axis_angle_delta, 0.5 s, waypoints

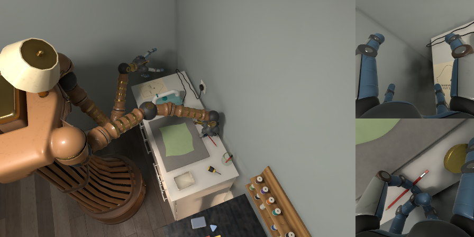R 866 -123 2, 4 10 -99, 98 18 6, 0, tips 0 -21 162, 147 0 157, 0 -2 163, 26 0 114. L 639 482 231, 75 43 -50, 50 -87 0, 195, tips 0 110 179, 110 0 179, 0 -110 179, -110 0 179. Camera 369 -846 1586, 18 50 -85, 94 -35 -1

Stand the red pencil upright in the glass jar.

right position: -0.5 0.0 2.8; rotation: 0.96 0.18 -0.21 0.1; gripper: 0.0; thumb: 0.0 0.0 0.0; index: 0.0 0.0 0.0; middle: 0.0 -0.3 -0.2; ring: 0.0 0.0 0.1
left position: 0.0 0.0 0.0
